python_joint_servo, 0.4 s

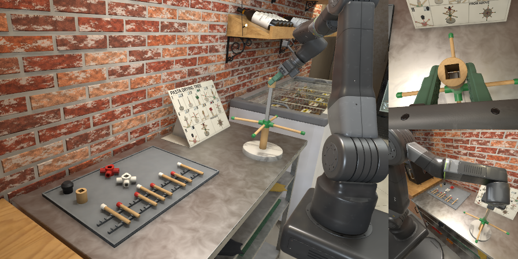R joints 55 33 66 39 62 -71, 467 -462 352, 66 3 -75, 5 -100 0, 32. Torso joints 539. Base. Camera 18 759 577, 54 -76 -35, -81 -59 5
arm.servo_j([0.968, 0.573, 1.156, 0.682, 1.090, -1.237])
arm.gripper.move(0.032)
torso.move(0.539)
base.move(0.000, 0.000, 0.000)

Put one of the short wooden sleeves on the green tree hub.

arm.servo_j([0.972, 0.640, 1.228, 0.735, 0.990, -1.343])
arm.gripper.move(0.023)
